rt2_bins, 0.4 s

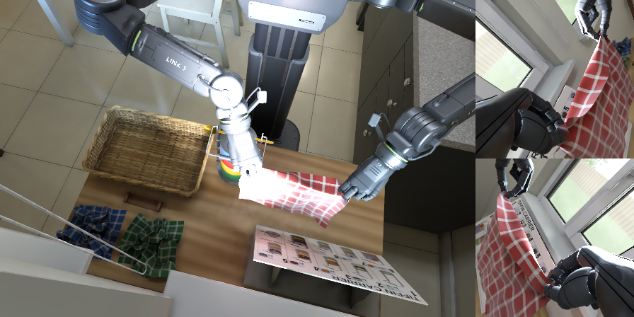R 510 -5 378, 11 8 -99, 82 56 14, 0, tips 16 40 102, 20 50 106, 5 43 104, -8 36 47, -18 35 43. L 510 224 379, 11 -8 -99, -81 57 -14, 0, tips 13 -36 103, 20 -47 105, 5 -46 105, -8 -36 47, -18 -35 43. Base. Camera 809 3 1069, -42 -5 -91, -22 98 4

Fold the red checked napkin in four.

0 128 129 128 128 128 128 255 128 128 128 128 128 128 128 128 128 128 128 128 128 128 128 128 129 128 128 128 128 255 128 128 128 128 128 128 128 128 128 128 128 128 128 128 128 113 209 128
